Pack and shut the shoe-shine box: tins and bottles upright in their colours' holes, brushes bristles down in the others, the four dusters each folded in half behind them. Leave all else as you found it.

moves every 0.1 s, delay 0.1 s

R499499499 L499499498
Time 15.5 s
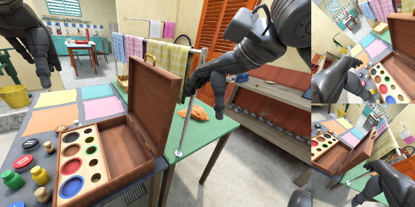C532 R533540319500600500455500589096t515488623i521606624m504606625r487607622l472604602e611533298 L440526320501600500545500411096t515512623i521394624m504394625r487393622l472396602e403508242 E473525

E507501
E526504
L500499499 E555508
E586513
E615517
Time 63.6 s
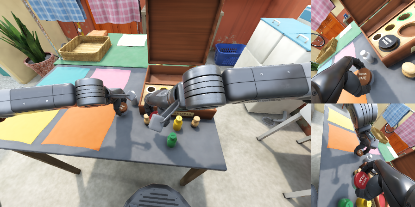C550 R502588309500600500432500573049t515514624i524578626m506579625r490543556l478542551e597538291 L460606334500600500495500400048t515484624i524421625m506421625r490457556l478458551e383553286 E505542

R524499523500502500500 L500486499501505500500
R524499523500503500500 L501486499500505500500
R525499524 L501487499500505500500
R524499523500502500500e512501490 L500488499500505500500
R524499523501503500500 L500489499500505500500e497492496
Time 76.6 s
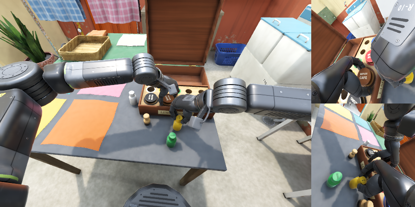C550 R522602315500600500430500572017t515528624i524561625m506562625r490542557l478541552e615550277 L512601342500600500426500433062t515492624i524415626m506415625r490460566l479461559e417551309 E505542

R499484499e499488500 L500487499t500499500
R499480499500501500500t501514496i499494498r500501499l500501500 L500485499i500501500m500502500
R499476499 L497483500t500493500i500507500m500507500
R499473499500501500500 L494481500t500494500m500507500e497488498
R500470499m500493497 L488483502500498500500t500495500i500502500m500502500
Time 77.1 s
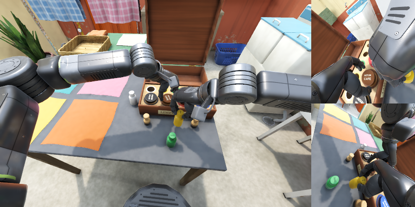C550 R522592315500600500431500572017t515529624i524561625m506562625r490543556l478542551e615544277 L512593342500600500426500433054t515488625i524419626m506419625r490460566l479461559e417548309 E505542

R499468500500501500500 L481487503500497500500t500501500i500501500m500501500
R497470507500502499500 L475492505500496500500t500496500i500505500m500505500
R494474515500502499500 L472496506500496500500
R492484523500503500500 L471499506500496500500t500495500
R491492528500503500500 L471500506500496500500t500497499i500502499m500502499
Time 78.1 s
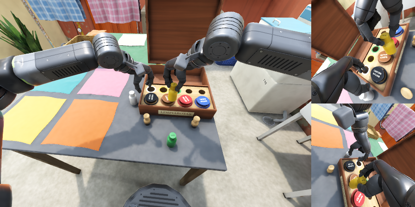C550 R515577337500600500437501578017t515529624i524561625m506562625r490543556l478542551e603536285 L485589349500600500436500423040t515481624i524426625m506425625r490460566l479461559e398546299 E505542

R491498530501503500500 L472499505500496501500
R491498530500503500500 L475504505500496500500
R491499529500503500500e478499512 L478510504500497500500
R492503526501503500500e481501510 L486515503500498500500
R493507523e483504509 L493517501
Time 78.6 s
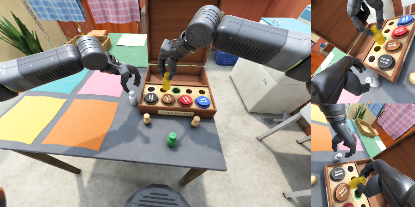C550 R510577354501600499442501581017t515529624i524561625m506562625r490543556l478542551e593536293 L471592352500600500441500419040t515481624i524425626m506426626r490460566l479461559e390548293 E505542

R496512515501501501500 L498518499
R498514508 L501515499
R500514503 L501512499
R501512500 L501509499
R501508499 L501507499
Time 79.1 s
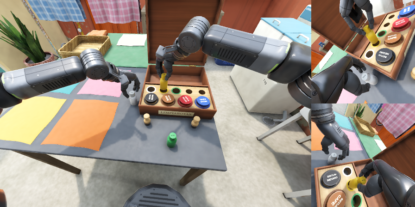C550 R508584360500600500443500582017t515529624i524561625m506562625r490543556l478542551e588540296 L470601352500600500442500419040t515481624i524425626m506426626r490460566l479461559e388552292 E505542

R501505498 L501505499
hold
R501499499
hold
R500499499
hold
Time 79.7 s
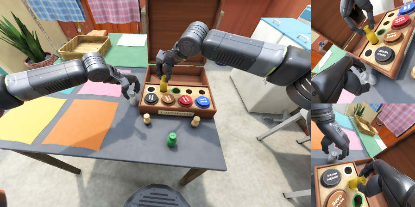C550 R508586360500600500443500582017t515529624i524561625m506562625r490543556l478542551e588542296 L470603352500600500442500419040t515481624i524425626m506426626r490460566l479461559e389553292 E505542

hold
hold
R502498498 L502499498
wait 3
R501499499
R501500499501500500500
R501502499
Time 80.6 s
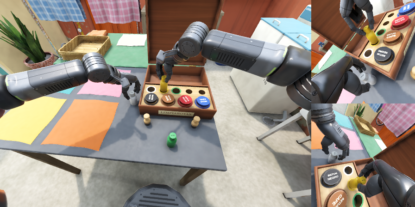C550 R509586360500600500443500582017t515529624i524561625m506562625r490543556l478542551e588542296 L471603352500600500442500419040t515481624i524425626m506426626r490460566l479461559e389553292 E505542

R501503499t502514497i498493498
R501503499
R501503499
R501503499
R501503499
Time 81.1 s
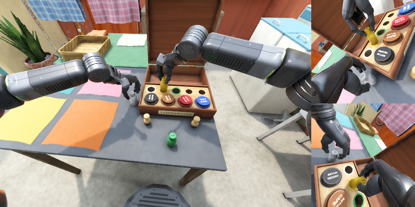C550 R509588360500600501443499582017t515529624i523561625m506562625r490543556l478542551e589543296 L471603352500600500442500419040t515481624i524425626m506426626r490460566l479461559e389553292 E505542

R500503499
R500503499
R501504499
R501506499
R501508499
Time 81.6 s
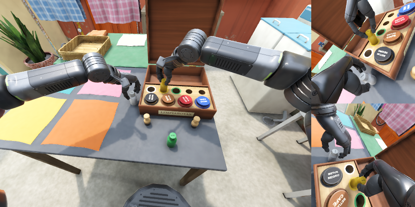C550 R509591360500600501443499582017t515529624i523561625m506562625r490543556l478542551e589544296 L471603352500600500442500419040t515481624i524425626m506426626r490460566l479461559e389553292 E505542

R501509499
R501509499e499502501
R500509499 Le501496501
R500508498501500500500
R501508498
